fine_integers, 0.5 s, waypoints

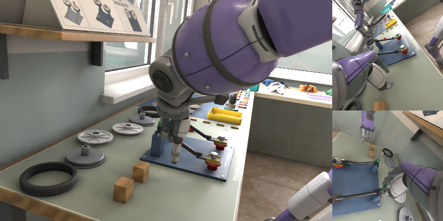R 456 -75 147, -1 2 -100, 50 86 1, 8, tips 15 33 124, 25 56 126, 7 57 125, -10 43 56. L 365 230 101, 0 0 -100, -25 97 0, 17, tips 16 -24 124, 15 -70 126, 6 -43 74, -10 -40 66. Base. Camera 231 756 349, 29 -92 -27, -94 -33 10
45647,-7514,14679,-8139,-30184,-194,847,1501,3291,12440,2459,5590,12597,657,5686,12466,-1020,4306,5603,36542,22958,10103,3986,-31151,60,1688,1561,-2439,12405,1547,-6959,12581,619,-4295,7418,-996,-4022,6572,0,0,0

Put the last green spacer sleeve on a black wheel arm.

45670,-7535,11104,-8138,-30166,-187,11,1779,4576,12048,2179,4640,12273,643,5335,12290,-1018,4309,5595,36570,22946,10090,3985,-31152,62,1679,1586,-2391,12404,1536,-6943,12580,611,-4308,7443,-994,-4022,6582,4,0,0
